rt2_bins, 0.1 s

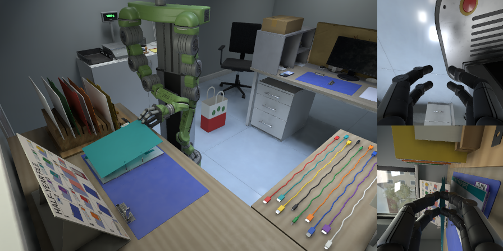R 489 182 957, 94 -35 -4, -7 -7 -99, 0, tips 18 -5 146, 18 5 145, -18 6 145, -18 -5 145. L 42 226 404, -33 11 -94, -26 -97 -2, 29, tips 18 23 146, 18 -22 147, -18 -22 147, -18 22 147. Base. Camera 1228 860 1576, -73 -41 -55, -49 87 1

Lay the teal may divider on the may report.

0 127 128 122 124 123 129 255 128 128 128 128 128 128 128 128 128 128 128 128 128 128 128 128 128 128 196 128 128 128 128 128 128 128 128 128 128 128 128 128 128 128
